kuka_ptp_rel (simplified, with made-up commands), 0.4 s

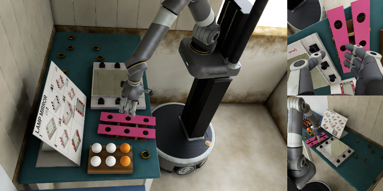R joints -29 33 0 110 -12 42 -38, 503 249 929, 0 -1 -100, 54 84 -1, 60, tips 0 -43 176, 30 40 178, 0 40 178, -30 41 178. Torso joints 813. Base. Camera 731 1059 1923, -23 -64 -73, -97 22 11

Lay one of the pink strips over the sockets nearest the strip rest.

PTP_REL {A1 1.57, A2 4.57, A3 3.97, A4 -5.25, A5 -4.33, A6 1.13, A7 -12.03}
GRIP(60.0)
